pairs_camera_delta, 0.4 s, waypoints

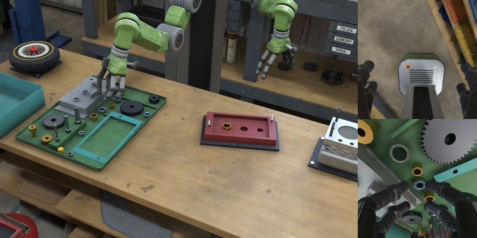R -253 -88 1643, -32 87 38, 56 50 -66, 24, tips 18 -20 147, 18 20 147, -18 20 147, -18 -20 147. L 389 -201 1883, -2 80 60, -84 31 -44, 126, tips 18 74 147, 18 -74 147, -18 -74 147, -18 74 147. Base. Camera 984, 2 -80 -60

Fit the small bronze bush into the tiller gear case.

R: position x=+1 y=+31 z=+23 rotation rx=+0.1 ry=+0.1 rz=+0.6 grip=+1 thumb thumb_x=+0 thumb_y=+0 thumb_z=+0 index index_x=+0 index_y=+0 index_z=+0 middle middle_x=+0 middle_y=+0 middle_z=+0 ring ring_x=+0 ring_y=+0 ring_z=+0 | L: position x=+0 y=+0 z=+0 rotation rx=-0.1 ry=+0.0 rz=+0.0 | base forward=+0 left=+0 turn_left=+0.0
